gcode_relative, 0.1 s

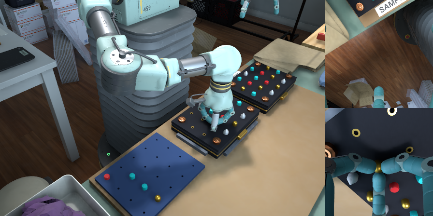R 488 -117 70, 1 1 -100, -51 86 0, 10, tips 0 -13 131, 11 6 131, -11 7 131. L 341 296 305, 0 0 -100, 0 -100 0, 142, tips 0 82 147, 71 -41 147, -71 -41 147. Base. Camera 796 -679 661, -53 55 -64, 72 70 1

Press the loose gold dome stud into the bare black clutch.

T1 G91 G1 X0.0 Y0.0 Z0.0 A0.0 B0.0 C0.0 S0.0
